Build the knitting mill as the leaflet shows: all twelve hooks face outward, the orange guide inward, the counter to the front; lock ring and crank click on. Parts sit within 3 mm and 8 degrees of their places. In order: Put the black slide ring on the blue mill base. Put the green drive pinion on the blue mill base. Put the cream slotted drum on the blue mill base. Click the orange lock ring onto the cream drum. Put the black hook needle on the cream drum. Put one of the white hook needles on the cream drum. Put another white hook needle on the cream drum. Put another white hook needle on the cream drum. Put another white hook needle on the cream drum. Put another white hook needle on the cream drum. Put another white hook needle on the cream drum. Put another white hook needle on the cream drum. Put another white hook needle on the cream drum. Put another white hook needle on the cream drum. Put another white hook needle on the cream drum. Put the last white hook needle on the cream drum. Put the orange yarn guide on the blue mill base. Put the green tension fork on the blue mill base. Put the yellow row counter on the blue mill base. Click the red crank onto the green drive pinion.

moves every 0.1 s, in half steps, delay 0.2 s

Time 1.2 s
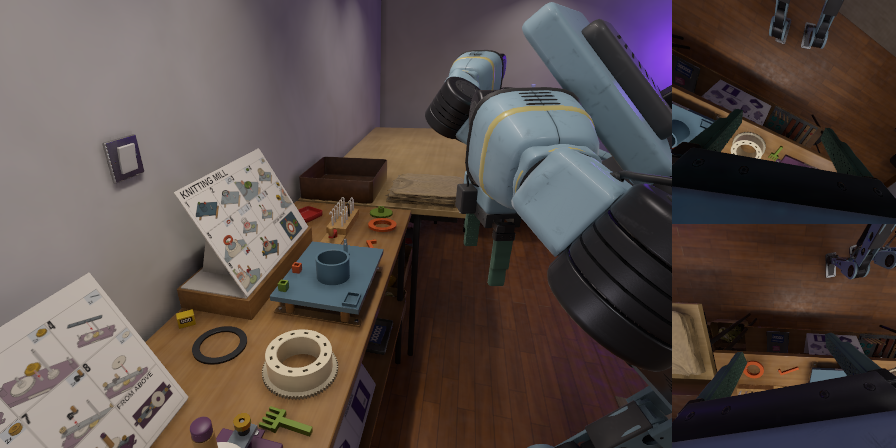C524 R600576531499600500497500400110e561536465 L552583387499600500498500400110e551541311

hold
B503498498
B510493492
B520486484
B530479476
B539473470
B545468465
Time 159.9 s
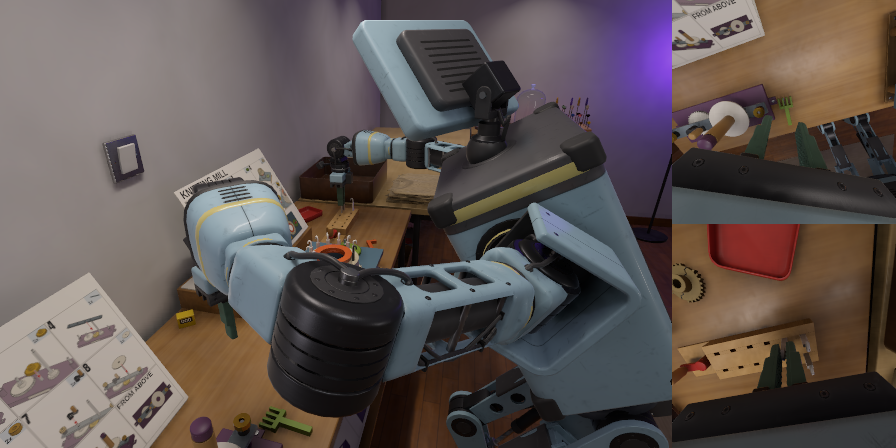C524 R503641606502600499531500595008e566584563 L458609385500600500574500568034e497557319

R494426430500478500504e529466514
R493446406500470500500e532474513
R491462393498464499500e525484509
R492470389498462499500
R491472386498464499500
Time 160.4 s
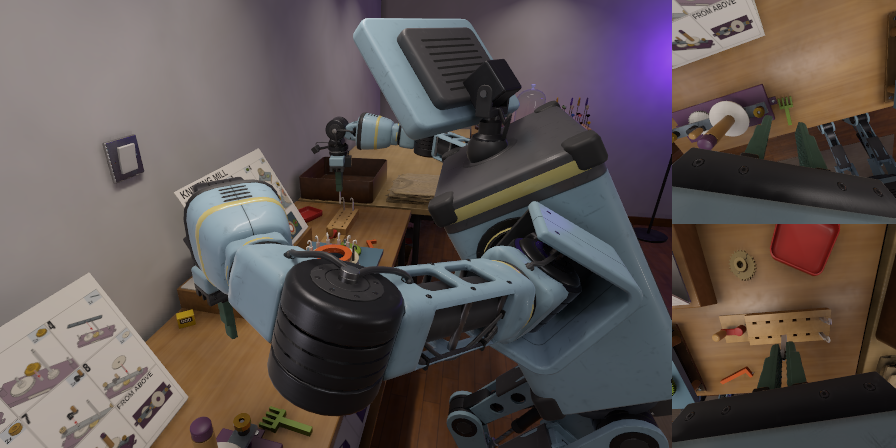C524 R502623590501600500513499599008e573576566 L458609385500600500574500568034e497557319

R489472385497464501500
R489476385497462501500
R489476385498462499500
R489476385498462499500e473486490
R491474386498464499500e466480483
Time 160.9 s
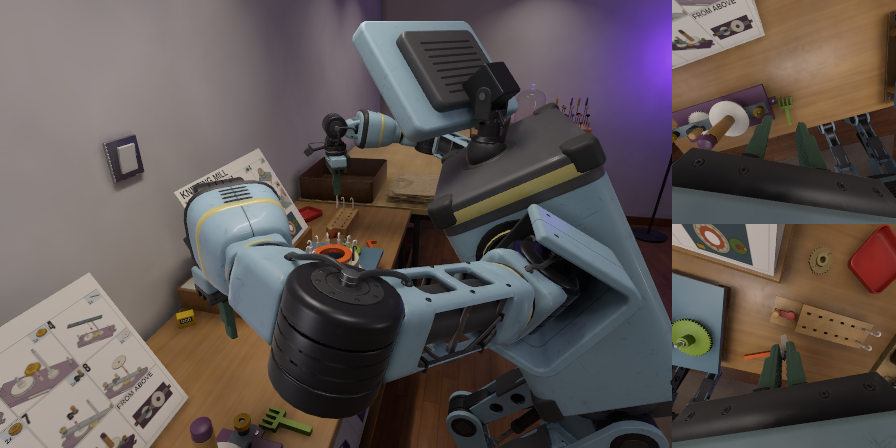C524 R499616559501600500478500598008e574574566 L458609385500600500574500568034e497557319

R491474386498464499500
R490476388498462499500
R490474388500462500500
R490474388499464502500
R490474388497464501500e447480464
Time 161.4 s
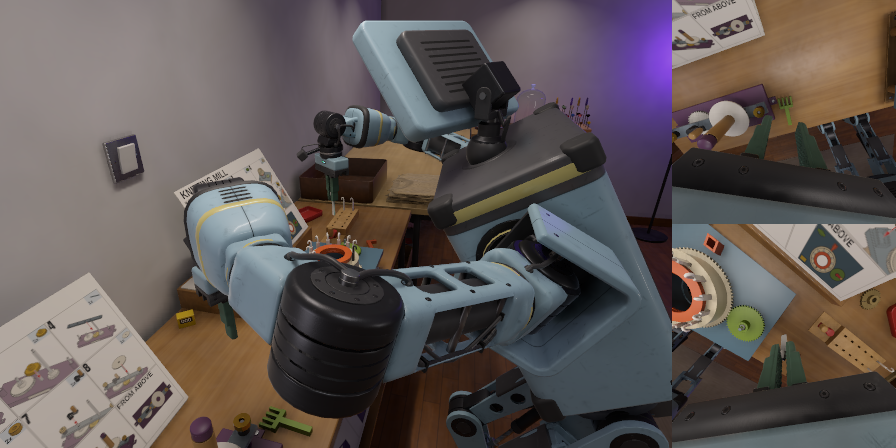C524 R496609529502600500446501584008e564570562 L458609385500600500574500568034e497557319

R492476389498464499500e444478458
R491476386500464500500e441480451
R491482386500462500500e437482442
R491486386500462500500e441484440
R492500389498464499500e441492435
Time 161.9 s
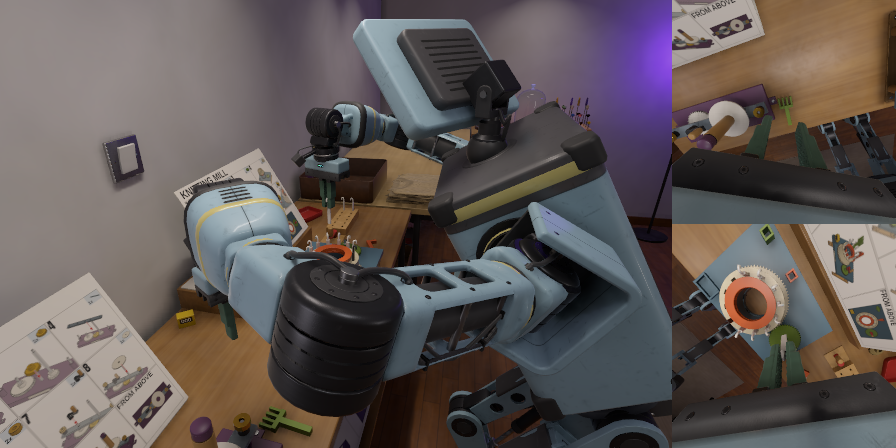C524 R493602498501600501421501561008e548565551 L458609385500600500574500568034e497557319

R491522400497468501500
R492544418499472502500
R495554447499482502500
R499550476498492499500
R500530493
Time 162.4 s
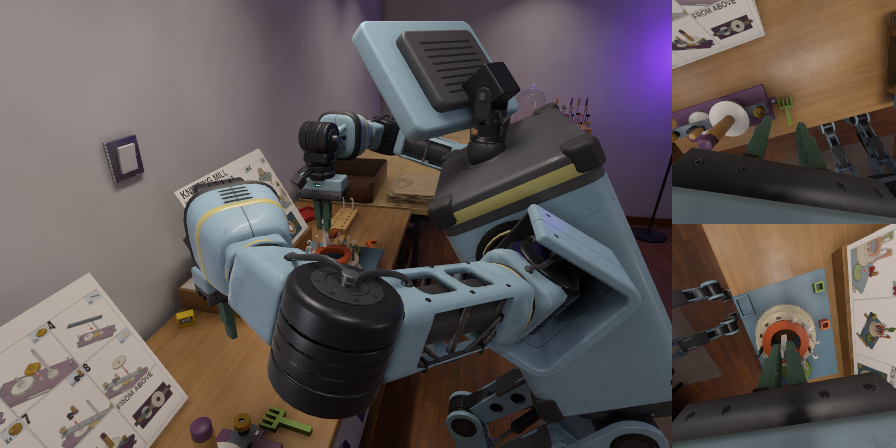C524 R490607472501600501406501534008e534564535 L458609385500600500574500568034e497557319

R501510498500500500500
hold
hold
hold
R498502499
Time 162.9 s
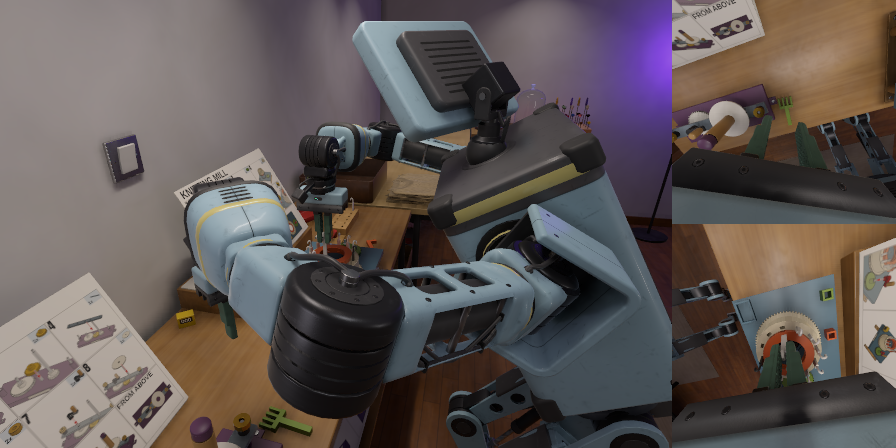C524 R490613470501600500405501533008e532568533 L458609385500600500574500568034e497557319

R497506493499500497500
R499508490
R498508492
R499508494
R499510494499500497500
R500510496
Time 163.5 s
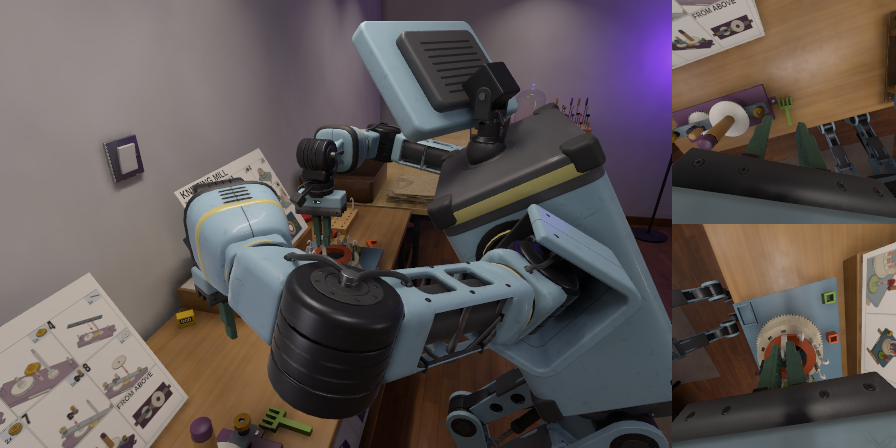C524 R489614469503600500405503533008e531568532 L458609385500600500574500568034e497558319

R501512498
R500512500
R499510502
R499510502
R500510500
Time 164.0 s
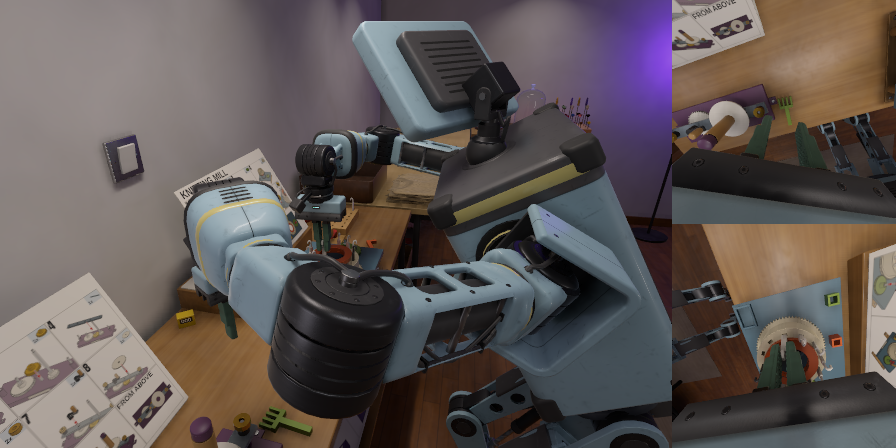C524 R489617468504600500406504533008e530570532 L458609385500600500574500568034e497558319

R500512500
R500512500
R500512500
R500510500
R500510500
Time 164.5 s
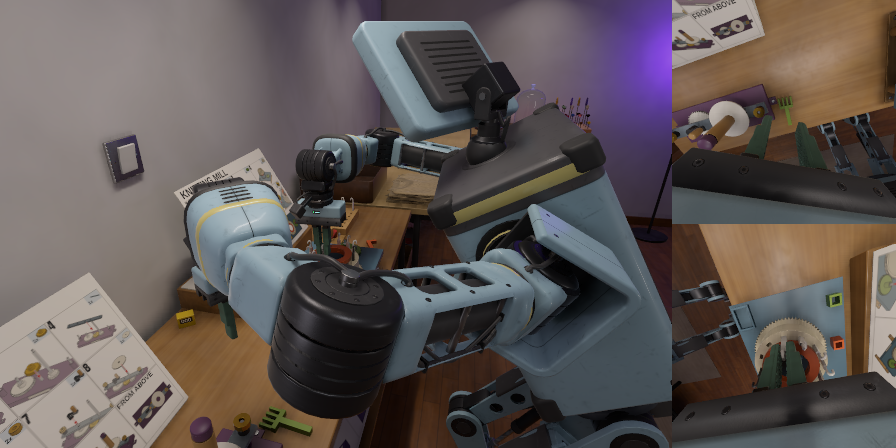C524 R489620468504600500406504533008e530572532 L458609385500600500574500568034e497557319

R500512500
R500512500
R500512500
R500510500
R500510500
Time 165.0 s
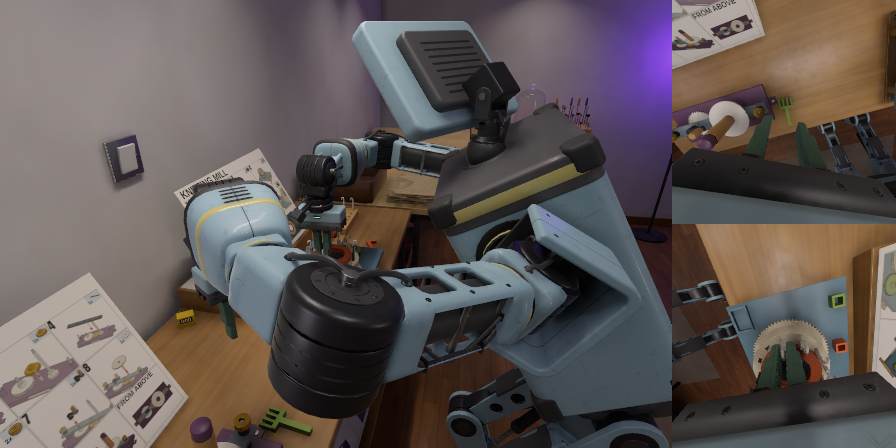C524 R489623468504600500405504532008e530573532 L458609385500600500574500568034e497557319

R500512500
R500512500
hold
hold
hold
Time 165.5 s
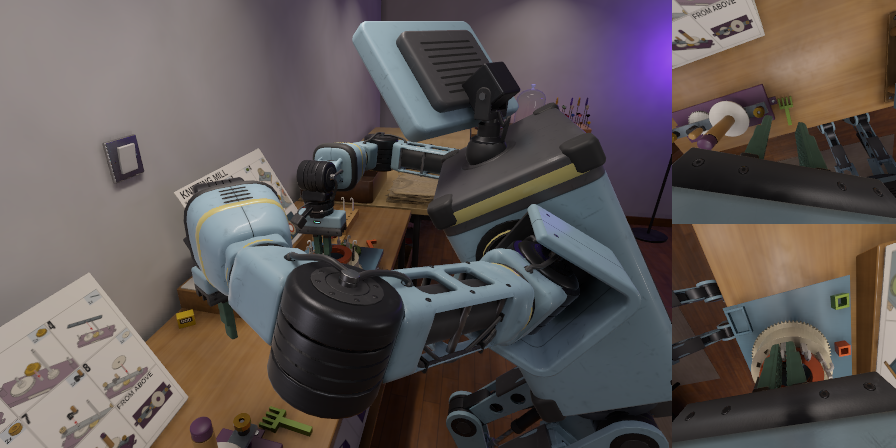C524 R489626468504600500406504532008e530575532 L458609385500600500574500568034e497557319

R500500500500500500510
hold
hold
hold
R500486500
R500460500
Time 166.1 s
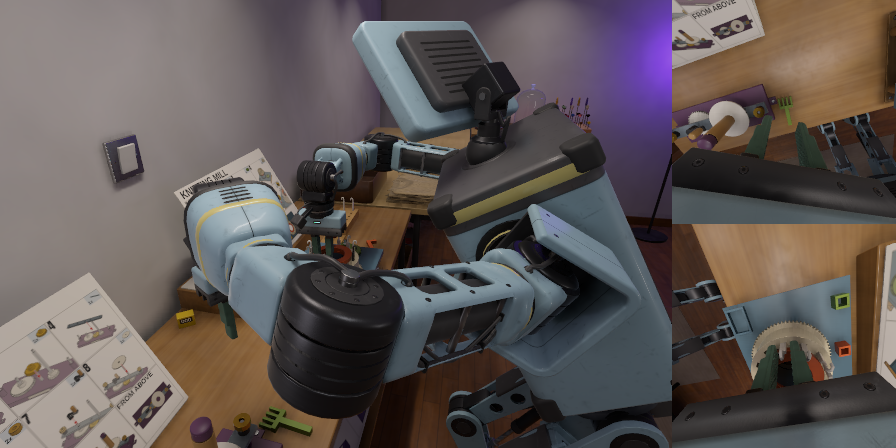C524 R489626468504600500406504533018e530575532 L458609385500600500574500568034e497557319

R502442515500504500500
R507438545502512501500e526460530
R512452576502522501500
R514478598500530500500
R517502609500534500500
